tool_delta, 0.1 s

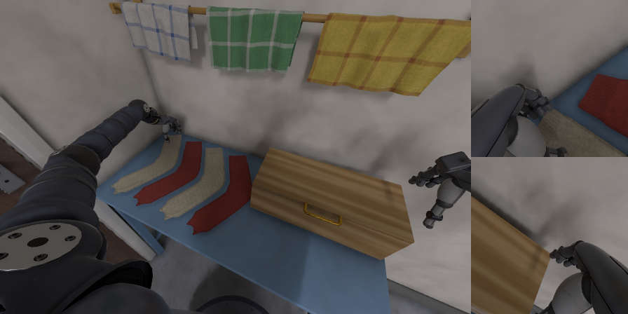R 425 355 217, 0 100 0, 42 0 91, 96, tips 15 -12 123, 21 106 124, 4 106 125, -13 107 122, -28 104 102. L -302 540 684, 0 100 0, -42 0 -91, 59, tips 15 -10 125, 21 -84 126, 4 -84 125, -12 -85 122, -27 -87 110. Base. Head 25 45. Camera 588, 0 71 71, 100 0 0

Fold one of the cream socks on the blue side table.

R500500500 L498500510500500500501t500500500i500500500m500501500r500500500 B500500500
